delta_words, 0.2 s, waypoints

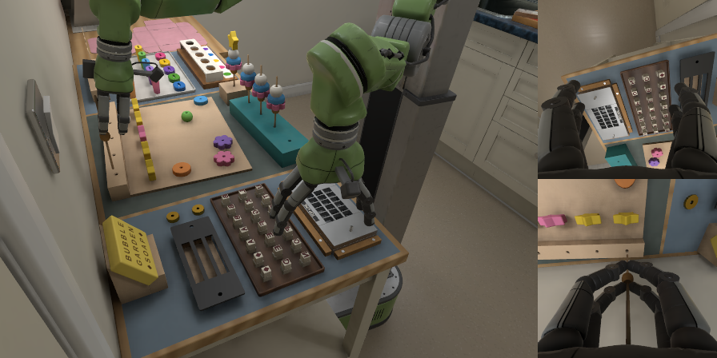R -314 416 667, -23 97 -9, 36 0 -93, 0, tips 19 -6 147, 18 7 147, -18 9 147, -18 -9 147. L 95 429 431, 0 100 0, -99 0 -16, 126, tips 18 74 147, 18 -74 147, -18 -74 147, -18 74 147. Base. Camera 576, 1 64 77, 100 -2 0

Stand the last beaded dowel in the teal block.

R away 2t500503499i500496498m500494498r500506498 L right 0 tipaway 0 B500500500
